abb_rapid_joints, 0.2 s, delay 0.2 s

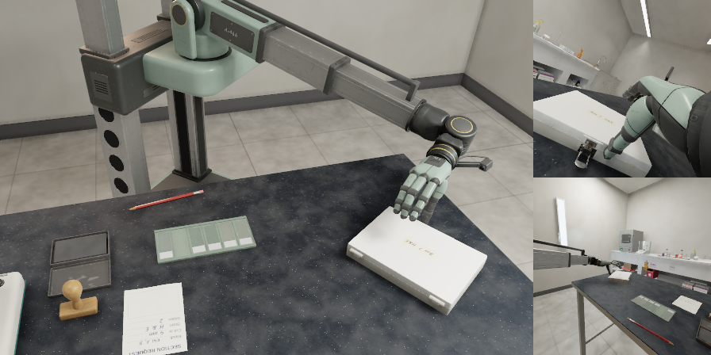R joints 9 81 192 193 -77 -87 104, 802 -338 71, -4 -64 -76, -17 -75 64, 96, tips 15 -14 122, 21 106 124, 4 106 125, -12 107 122. Torso joints 530. Camera 872 -1122 701, -38 71 -60, 87 48 2
MoveAbsJ [9.1,80.8,192.3,192.7,-77.4,-87.0,103.6], vmax, fine, tool0;
g_MoveTo 96.0;
Set_thumb [15.2,-14.0,122.3];
Set_index [20.8,105.7,124.2];
Set_middle [3.8,106.2,125.3];
Set_ring [-12.4,106.8,122.0];
Set_torso [529.7];

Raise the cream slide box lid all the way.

MoveAbsJ [9.5,81.9,191.2,191.7,-75.8,-86.6,102.6], vmax, fine, tool0;
g_MoveTo 95.8;
Set_thumb [15.1,-9.9,123.4];
Set_index [20.6,106.1,124.8];
